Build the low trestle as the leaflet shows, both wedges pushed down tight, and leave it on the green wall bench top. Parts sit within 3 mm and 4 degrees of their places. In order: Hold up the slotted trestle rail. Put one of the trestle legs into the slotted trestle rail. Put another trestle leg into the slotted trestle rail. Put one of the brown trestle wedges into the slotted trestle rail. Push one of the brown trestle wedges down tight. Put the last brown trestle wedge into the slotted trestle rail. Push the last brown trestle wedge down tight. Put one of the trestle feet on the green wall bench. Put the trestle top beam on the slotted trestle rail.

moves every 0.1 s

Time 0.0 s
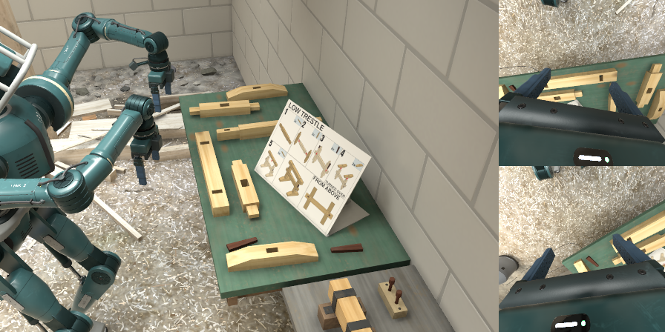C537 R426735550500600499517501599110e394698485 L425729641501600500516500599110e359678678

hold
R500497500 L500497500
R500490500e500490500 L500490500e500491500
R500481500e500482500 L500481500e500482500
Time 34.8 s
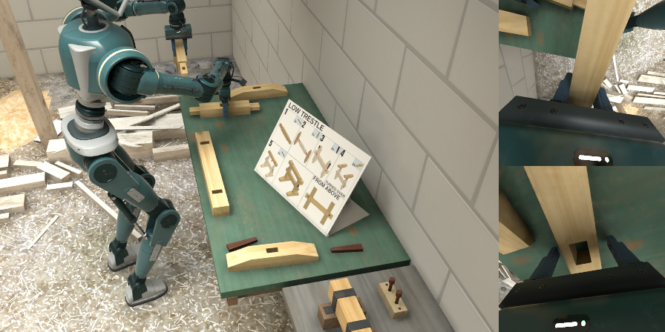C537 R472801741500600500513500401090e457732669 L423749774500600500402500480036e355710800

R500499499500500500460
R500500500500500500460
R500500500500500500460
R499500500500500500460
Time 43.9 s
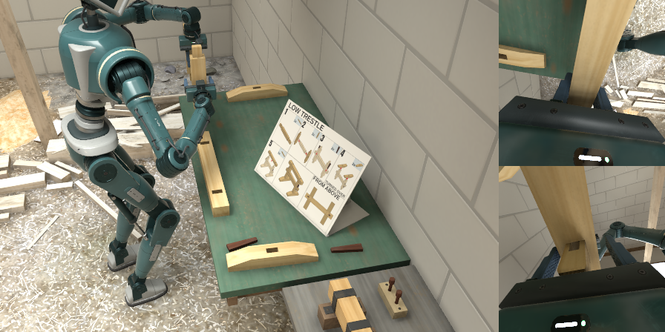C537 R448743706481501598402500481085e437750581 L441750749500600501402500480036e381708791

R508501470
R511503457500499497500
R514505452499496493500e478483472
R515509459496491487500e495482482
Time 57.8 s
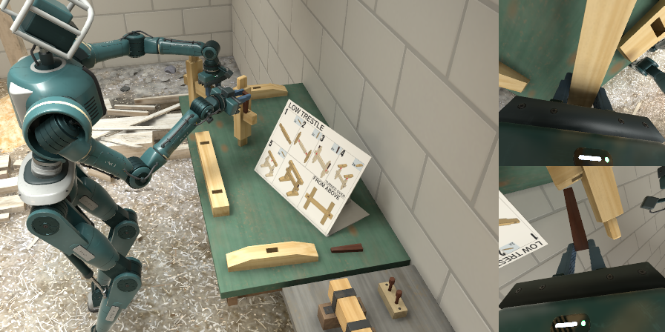C537 R496733661567516572431479569024e408758578 L462770715500600500426500433036e387714721

R492515525e500498504
R496509512e501499500
Re501500499
hold
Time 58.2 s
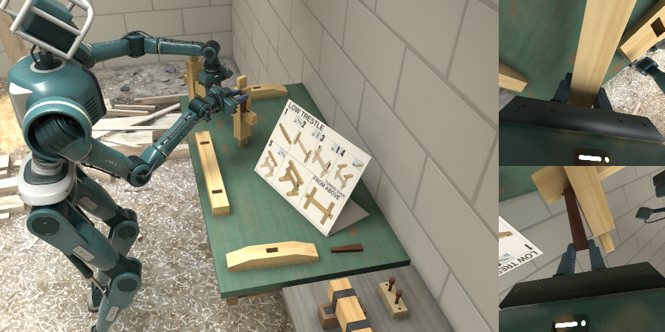C537 R495736665568516572431478569024e407757579 L462770715500600500426500433036e387714721

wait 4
R501500499
hold
hold
hold
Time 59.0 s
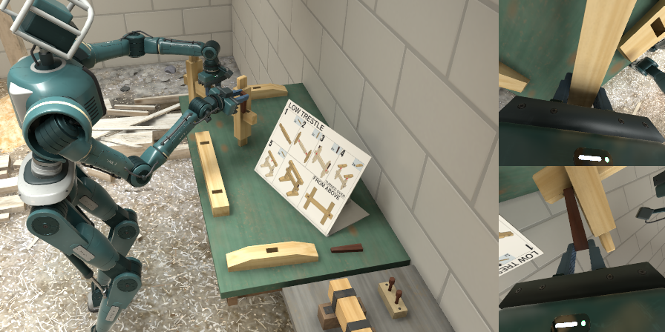C537 R495736665567516572431478569024e408757579 L462770715500600500426500433036e387714721

R503499502502501498500e502500498
R506498503505501496500e504499496
R508498502505501495500e505499495
R506499502504501496500e505499495
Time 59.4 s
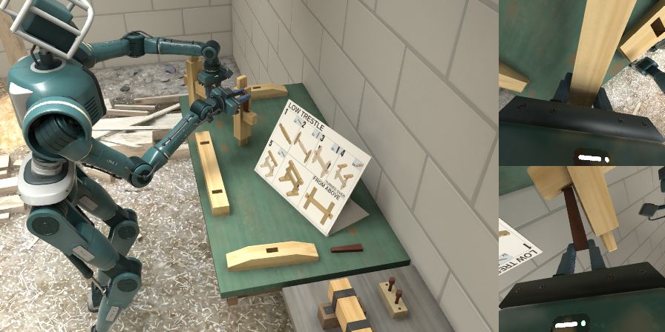C537 R497736666569510572431478569024e409757578 L462770715500600500426500433036e387714721

R504502501e503499497
R502505501e501500498
R500505501
R500503501499499501500
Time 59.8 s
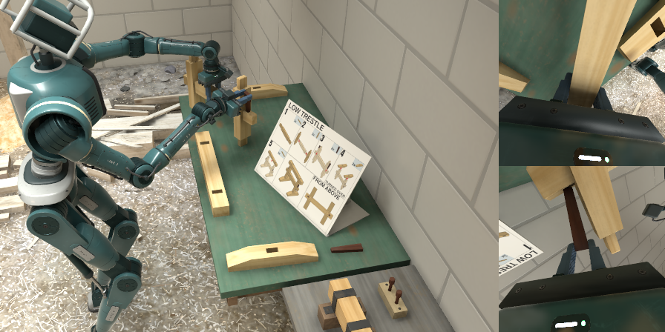C537 R498737666569507572431478569024e410757577 L462770715500600500426500433036e387714721

R500501500497499503500
R500501500495500506500
R504501504492500509500
R507503508489500512500e521478507
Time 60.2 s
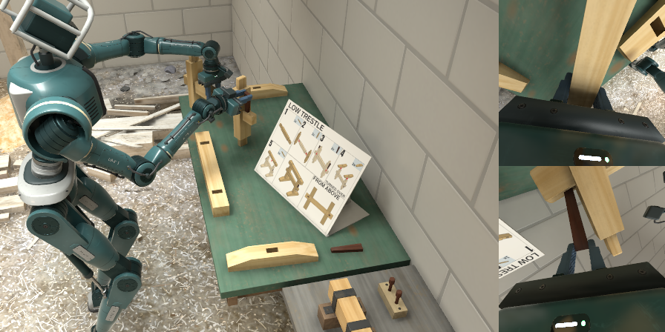C537 R498737667568517571432478570024e412754578 L462770715500600500426500433036e387714721

R507506508490500510500e521479503
R505508505494500507500e515486500
R502510503497500504500e508493498
R501509502498500502500e505497497
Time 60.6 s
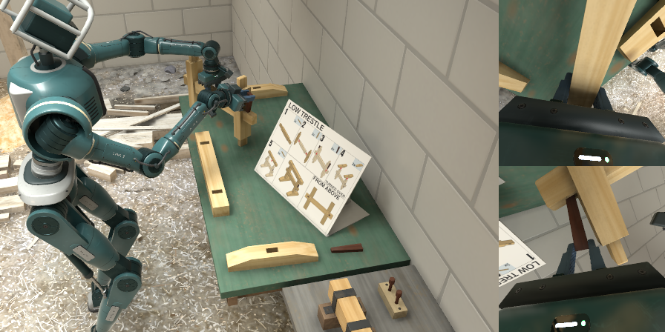C537 R501740670565531569435477572024e419748578 L462770715500600500426500433036e387714721

R500507501e502499498
hold
hold
hold
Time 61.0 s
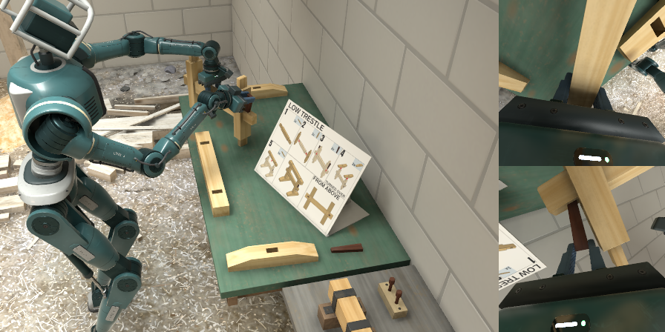C537 R501742670565532569435477572024e419748578 L462770715500600500426500433036e387714721

R501501500500500500510
R501501500500500500509
hold
hold
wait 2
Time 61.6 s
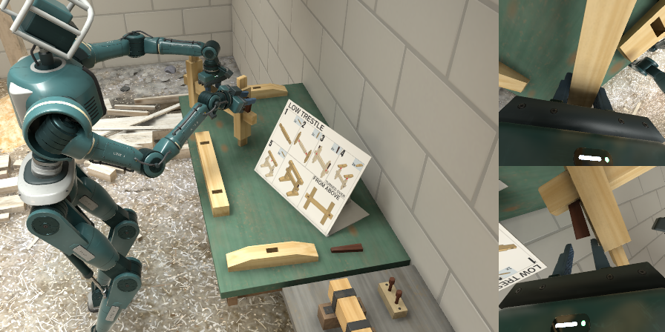C537 R501742670565532569435477572033e419748578 L462770715500600500426500433036e387714721

R500499500499500499500
R503495501496500496500
R507491502493500493500
R510488503490500490500
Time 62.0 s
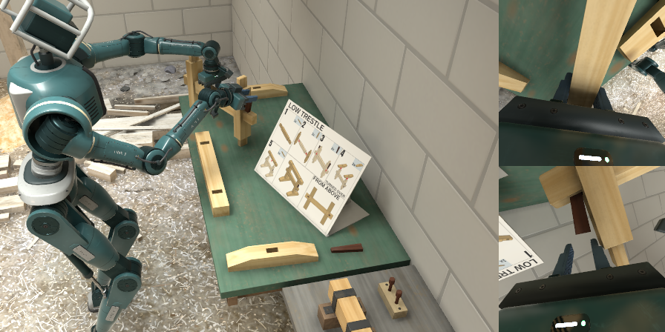C537 R503739670567533566434487574033e421746578 L462770715500600500426500433036e387714721

R513488500489500489500
R519497489492500492500
R524510480
R518519483499500499500
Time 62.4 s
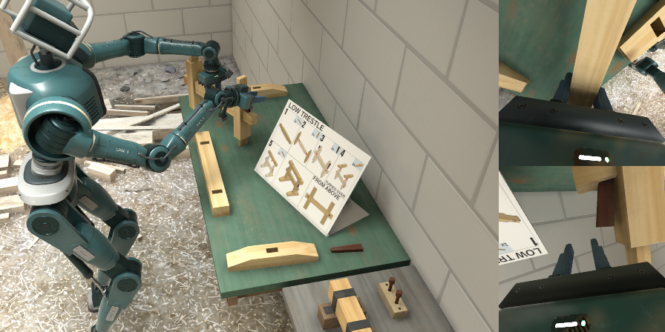C537 R511740665571532563433500575033e425742577 L462770715500600500426500433036e387714721

R505519495
R494514506
R490506511
R490503511
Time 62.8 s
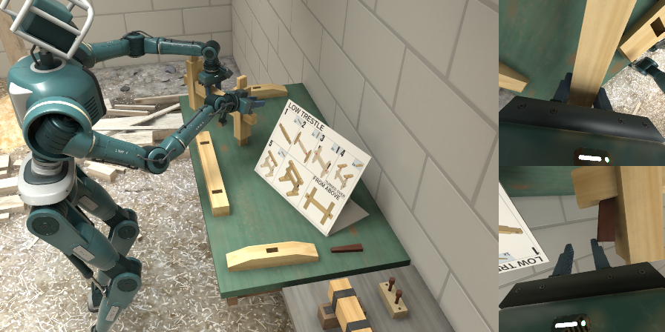C537 R509744668570532563433500574033e423744577 L462770715500600500426500433036e387714721

R492502508
R495503505
R497505503
R499508502
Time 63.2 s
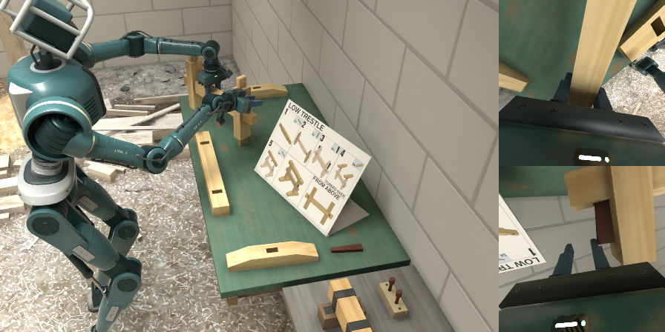C537 R507745669571531563433500575033e422745578 L462770715500600500426500433036e387714721

R499511502
R499513502
R499512502
R498509501
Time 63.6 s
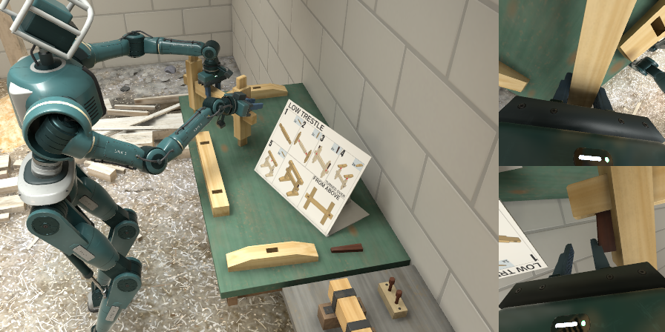C537 R507748669571532563433500575033e421745578 L462770715500600500426500433036e387714721

R498506501
hold
hold
R502498499
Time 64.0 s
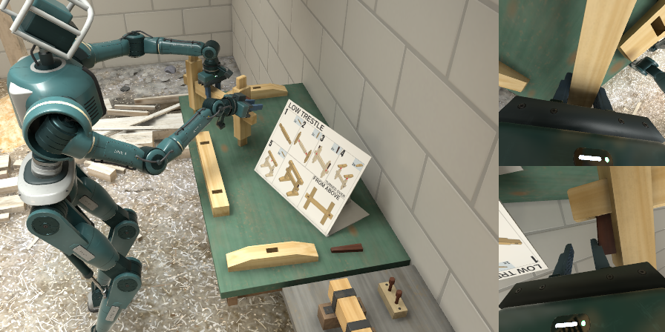C537 R507749669571532563433500575033e421746578 L462770715500600500426500433036e387714721

R505493496
R505488495
R502487497
R499492501
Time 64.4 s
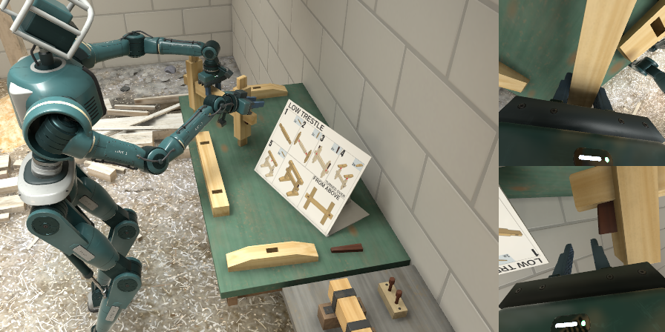C537 R508745667570532563433500574033e423744577 L462770715500600500426500433036e387714721

R498498503
R496501505
R495501506
R496502504
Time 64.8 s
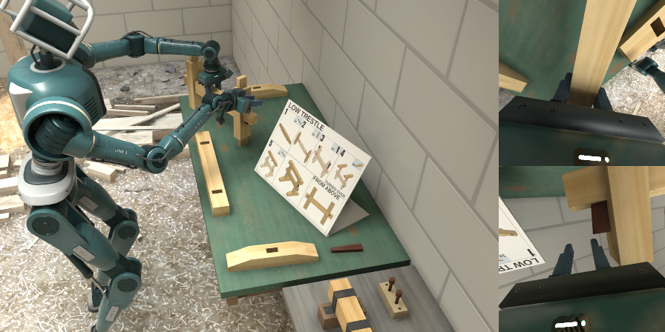C537 R507745669570532563433500574033e422744578 L462770715500600500426500433036e387714721

R499504501
R500506500
R500508500
R500510500
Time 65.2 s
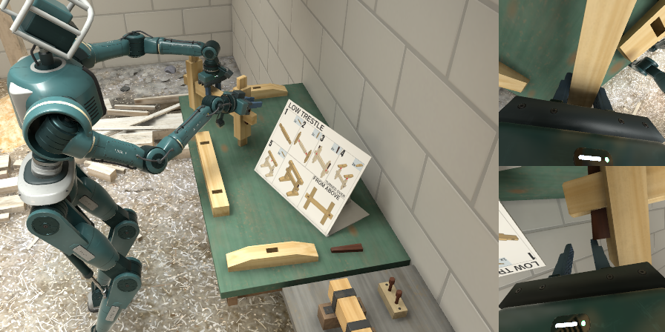C537 R507747669570532563433500574033e421745579 L462770715500600500426500433036e387714721

R500509500
R500507500
hold
hold
hold
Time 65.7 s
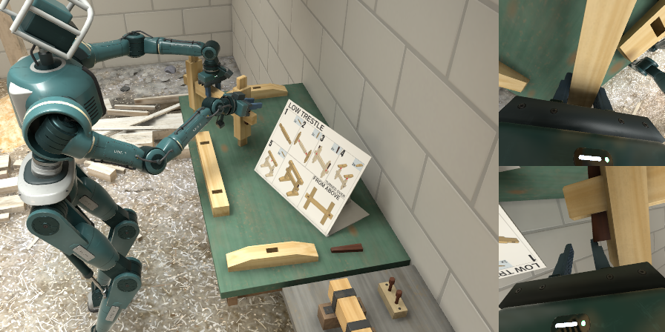C537 R507748670571531564433500574033e421746578 L462770715500600500426500433036e387714721

R504501496
R506496494
R506489494
R500484500
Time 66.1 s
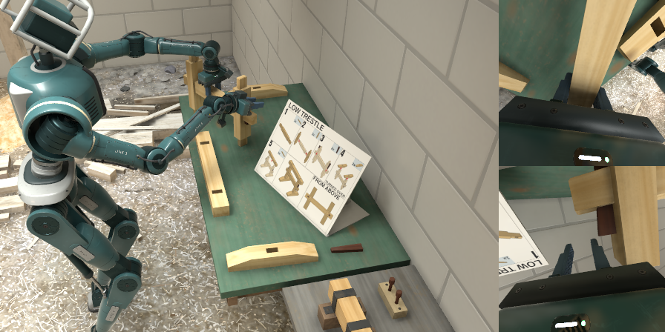C537 R508745668571532563433500574033e422745577 L462770715500600500426500433036e387714721

R494488507
R490496511
R492504509
R496509504
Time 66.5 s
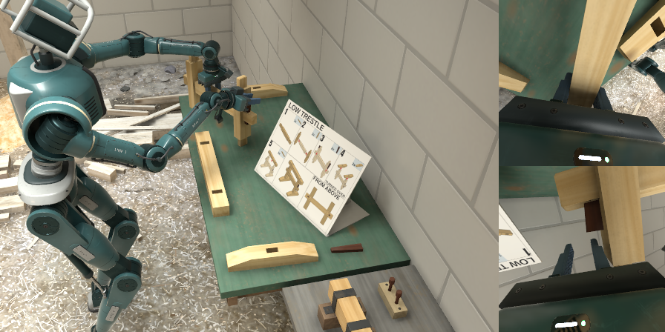C537 R505745671571532563433500574033e421744580 L462770715500600500426500433036e387714721

R499510502
R500509501
R500507500
R500505500
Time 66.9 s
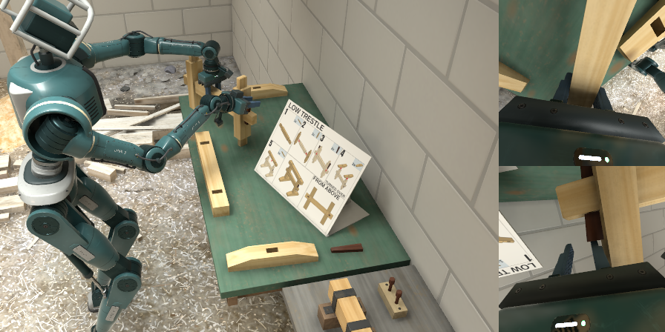C537 R505748671570532563433500574033e420745580 L462770715500600500426500433036e387714721

hold
hold
R500502500
R500503500
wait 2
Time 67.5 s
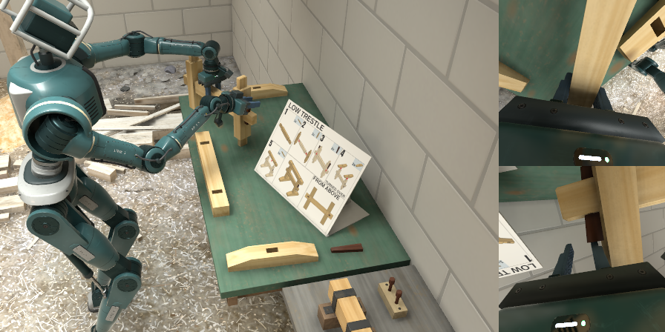C537 R505748671571532563433500574033e420746580 L462770715500600500426500433036e387714721

R501492489
R502481475
R500475457500501500500e509511464 L500499500
R496480445500502502500 L500496500
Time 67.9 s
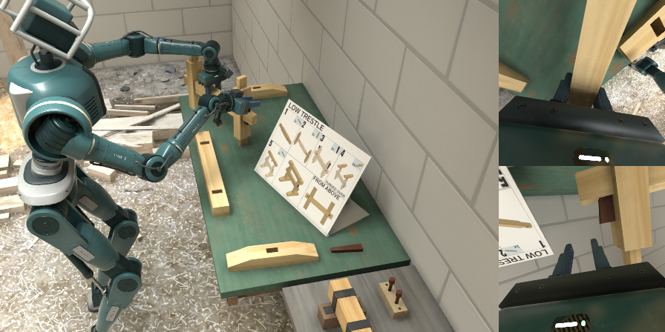C537 R505741659571532562434500575033e422748572 L462770715500600500426500433036e387714721

R492493436499505505500 L500492500
R489503434498508507500 L500485500
R486511433498510509500 L501471500
R486512432498510510500 L502460502499502499500
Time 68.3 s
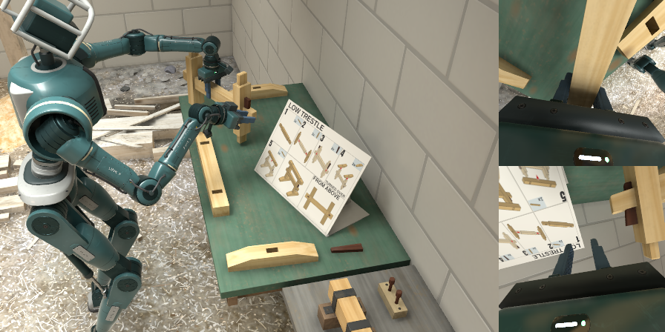C537 R499742632574541554443495582033e419757555 L462764715499600500426499433036e388712721

R486514432498511511500 L502461514500510499500
R486514432498511510500 L502472528501519499500e501485502
R486514433497511510500 L502486540502525500500e500487501
R486514432497511510500 L501496544503527500500e503492500
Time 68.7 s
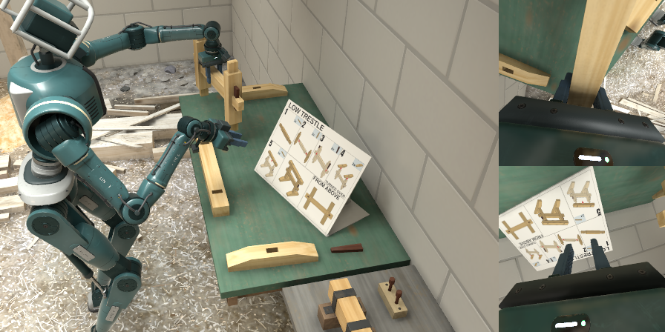C537 R493748605574553541457491590033e412762539 L462755728499600502409500458036e388706722

R485514432498512511500 L502500544504529500500e505496498
R485514432498511511500 L502500542504529500500e505497497
R484514432497511511500 L502499538504529500500e505495497
R484514431497511511500 L503499534505529499500e502497498
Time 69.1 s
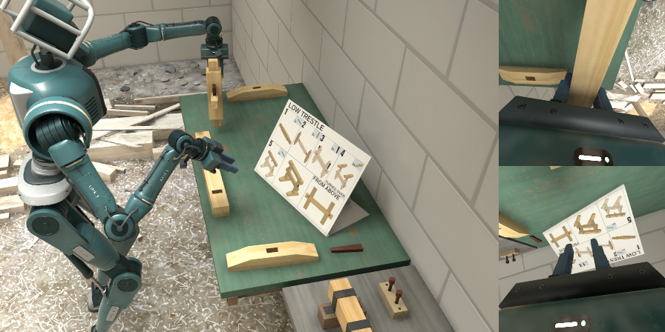C537 R486754577570565528473489596033e404763524 L463756745501600508400501501036e390705721

R484513431497512510500 L503498527505530498500e499498501
R484514431498512510500 L502498521506529498500e495499504
R484514432498511510500 L502497516506529497500e490499507
R484514432497511511500 L502497511506529497500e488498509
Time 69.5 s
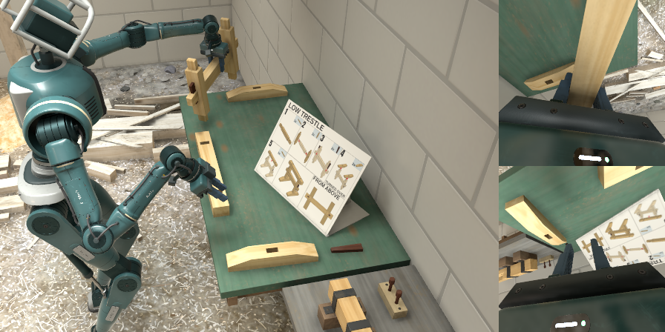C537 R480759549564576515490489599033e394761510 L464756754510598515410502544036e388704722

R483513432497511511500 L502496506505529497500
R483513432498511511500 L501495503504529497500
R483513432498511510500 L500495500503528498500
R482513433497511510500 L500496498502528498500
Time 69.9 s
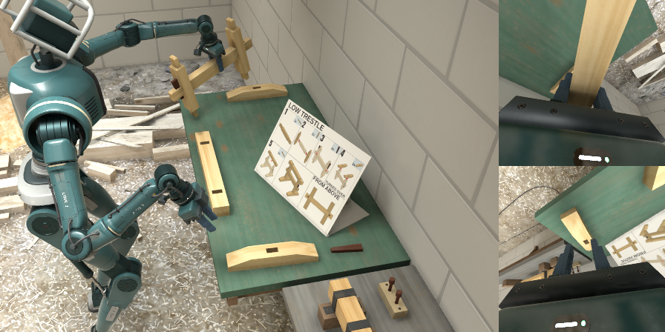C537 R472764522553585504506491599033e384758500 L465756755521596516437501578036e382705726

R483513437497511510500 L500495493501529498500
R485511443498510509500 L498494490501529499500
R488509456498507507500 L497495487501529500500
R492506469498505505500 L496495485500529501500
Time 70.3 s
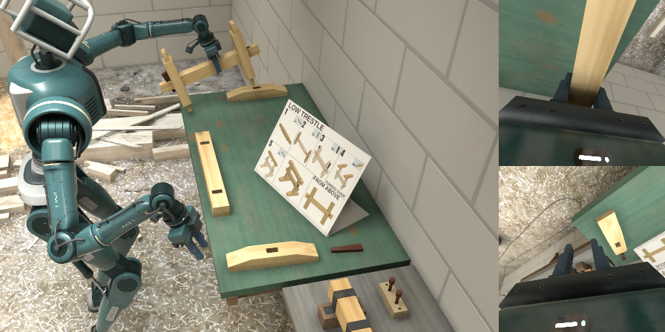C537 R467768501543590496519496598033e377754494 L465755751528596507477500597036e377706729

R496503484 L496495481500530502500e495497502
R498501494 L494494478500529503500e497495502
L493493473501529504500
L492493469502529506500
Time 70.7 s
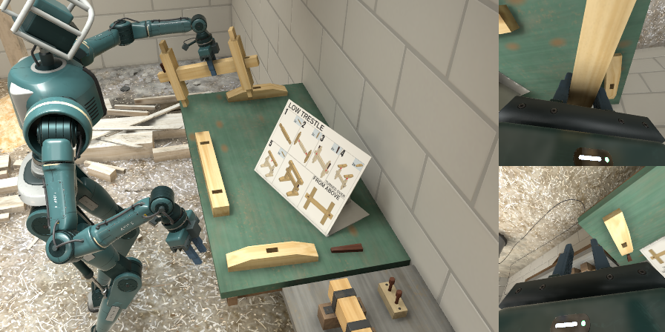C537 R466769498542591494521497598033e377754493 L462754741525597496520499598036e375705730

L492493465503529507500
L491493462504529508500
L490493459505529509500
L490492459505528509500
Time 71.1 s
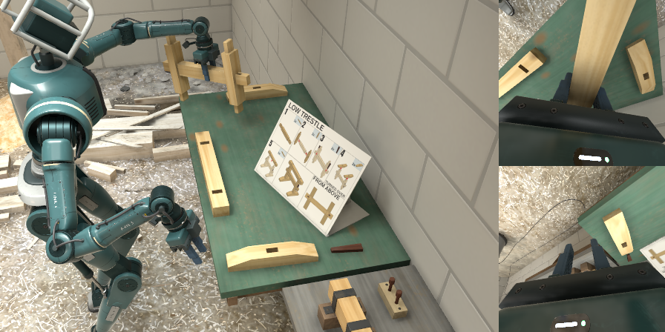C537 R466769498542591494521497598033e377754493 L459752725512599494560498580036e377704729

L491492461505526508500
L491493464505524508500
L493495472504518506500e509495495
L496495481503512504500e507495496
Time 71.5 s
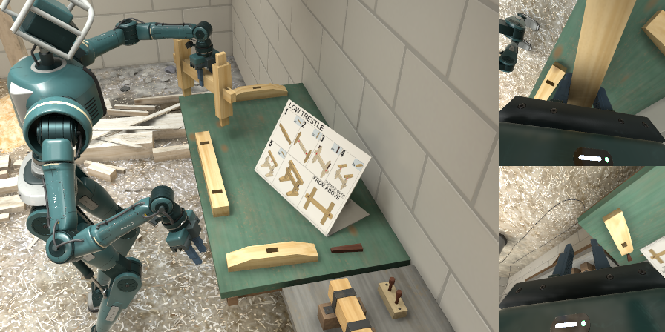C537 R466769498542591494521497598033e377754493 L456751712501600498582500557036e381703726

L497496492502506502500e504496498
L498497497501502502500e501498499
L500497500501500501500
hold
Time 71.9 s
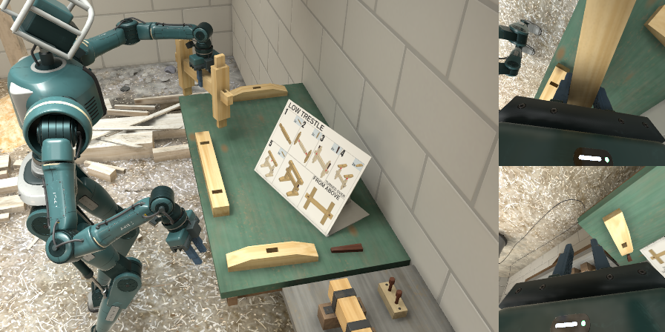C537 R466769498542591494521497598033e377754493 L455751711500600499584501554036e382702726

hold
L499496500502500500500
hold
R499500499
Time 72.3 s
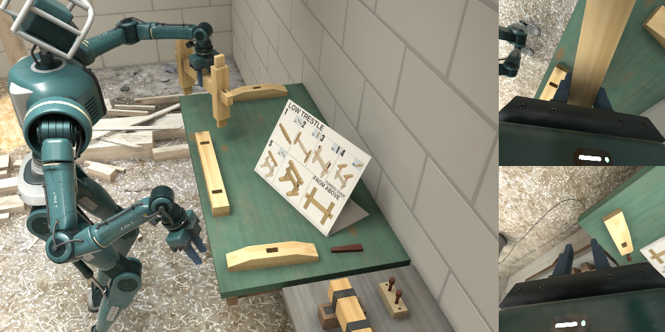C537 R466769498542591494521497598033e377754493 L455750711500600500584500554036e382702726

hold
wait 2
B501499501
L500497499501501501500 B501497504
B501493508
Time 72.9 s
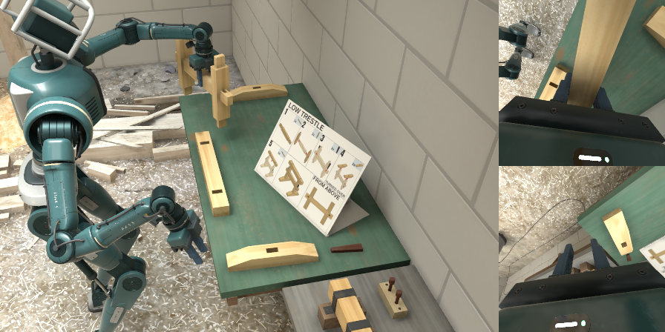C537 R467769499542591494520497598033e377754493 L455750711500600500584500554036e382702726

B502489513
B503485517
B504481521
L500497500501500500500 B504478525
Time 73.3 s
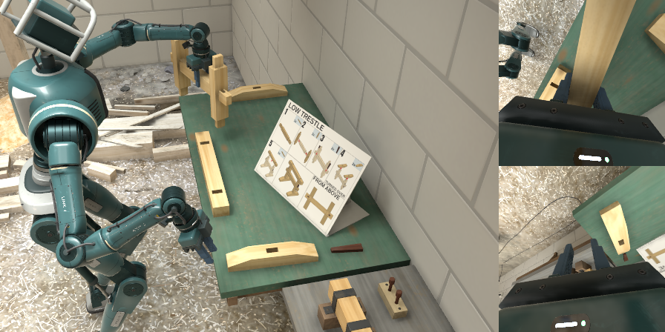C537 R475769499542591496515497599033e385754489 L452750710500600500581500558036e379702722

B505475529
B505472533
B506469536
B507467538
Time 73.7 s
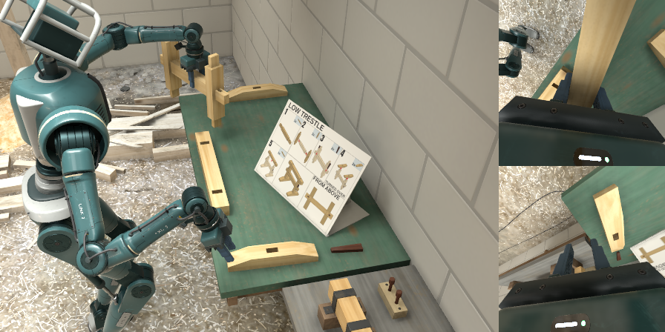C537 R489769501542591501505497600033e399754483 L446750709500600500575500566036e372702714

B508465540
B508464543
B508462545
B508461546
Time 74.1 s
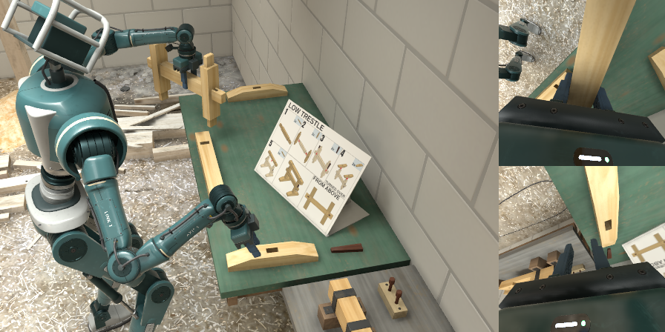C537 R507769506542591506493497600033e420754477 L438750707500600500566500575036e365702703

B509460546
B509460546
B509460547
B508460547
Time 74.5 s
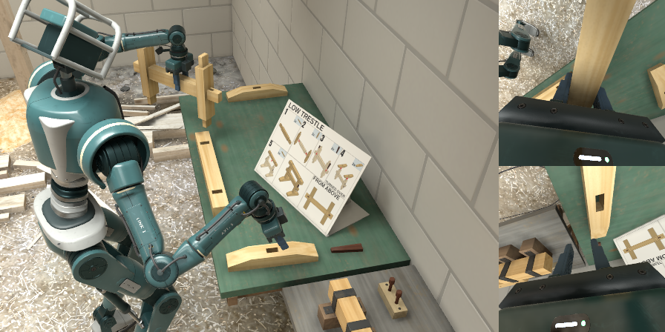C537 R526769514541591511479497598033e444754473 L430750704500600500556500583036e358702690

B508461546
B508462544
B508464542
B507466540
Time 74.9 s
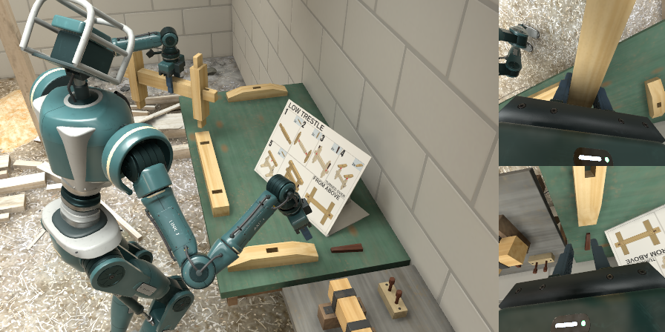C537 R543769523539591517467497594033e466754472 L424750700500600500545500589036e354702676

B507468537
B506470534
B505473531
B504476528
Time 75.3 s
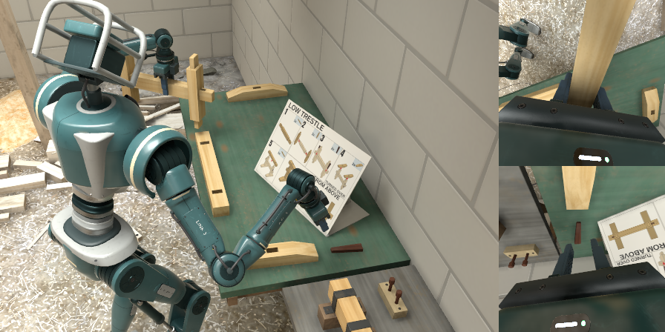C537 R555769532537591520458497591033e484754474 L419750696500600500536500593036e352702665

B504479524
B504482520
B503486516
B502490512
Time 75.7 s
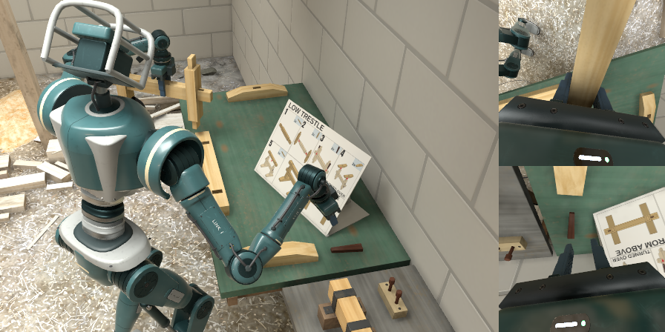C537 R561769537536591522453497588033e495754476 L417750693500600500531500595036e351702659

B501494507
hold
hold
hold
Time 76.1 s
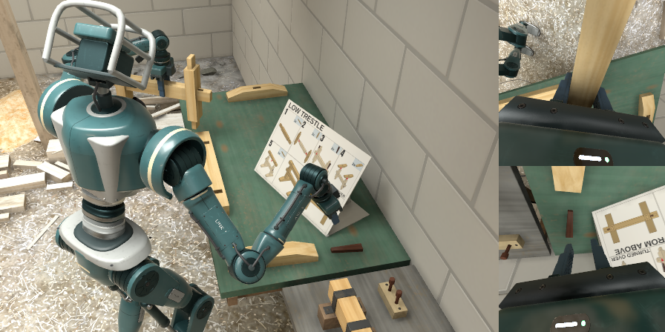C537 R562769538536591523452497588033e497754476 L416750693500600500530500595036e351702657

hold
hold
R511506500498504505522
R524512501496508510500
R537517502494513515500
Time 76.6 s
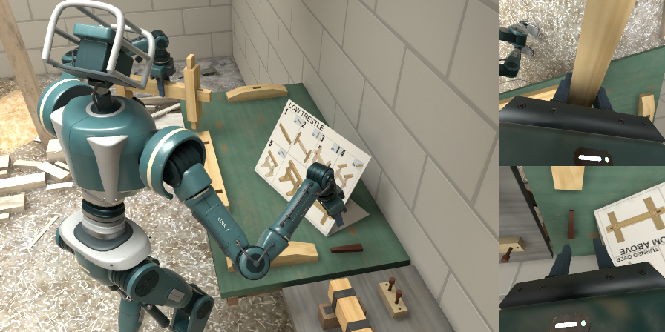C537 R566771538530593518458496590046e502752480 L416750693500600500530500595036e351702657

R542519502493515517500
R542518502492515517500
R538516502493514516500
R530513502495511512500
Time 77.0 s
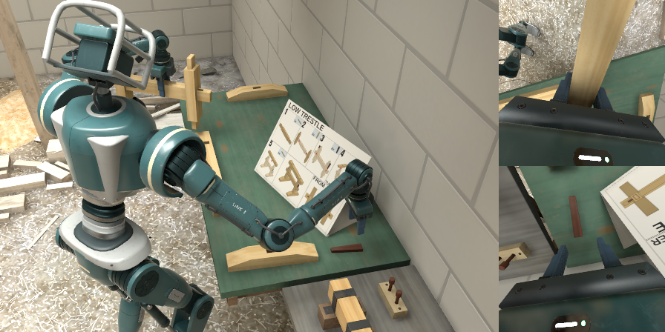C537 R584779539509600504479498598055e517743497 L416750693500600500530500595036e351702657

R522510502496508509500
R513506501497504505500
hold
hold
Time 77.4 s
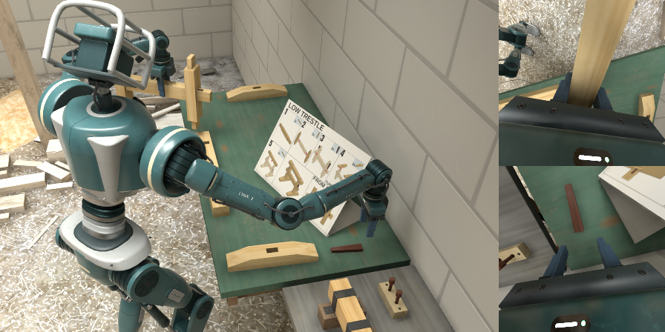C537 R590782539499600500487500599055e523737507 L416750693500600500530500595036e351702657

hold
R498513498501501500495
R496527496
R494538495500501500500
